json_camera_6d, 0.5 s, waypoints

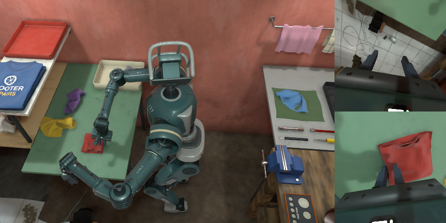R -389 190 1706, -17 59 79, -98 -17 -8, 18. L -435 350 1421, 1 61 79, 100 -8 5, 66. Base. Camera 2274, -1 -61 -79
{"right": {"position": [-0.389, 0.190, 1.706], "rotation": [-0.081, 0.787, -0.612, -0.982, -0.167, -0.085], "gripper": 0.018}, "left": {"position": [-0.435, 0.350, 1.421], "rotation": [-0.095, -0.786, 0.611, 0.995, -0.079, 0.053], "gripper": 0.066}, "base": [0.000, 0.000, 0.000]}

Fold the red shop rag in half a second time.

{"right": {"position": [-0.401, 0.191, 1.710], "rotation": [-0.083, 0.791, -0.607, -0.966, -0.214, -0.148], "gripper": 0.008}, "left": {"position": [-0.436, 0.351, 1.421], "rotation": [-0.095, -0.786, 0.611, 0.995, -0.080, 0.051], "gripper": 0.066}, "base": [0.000, 0.000, 0.000]}
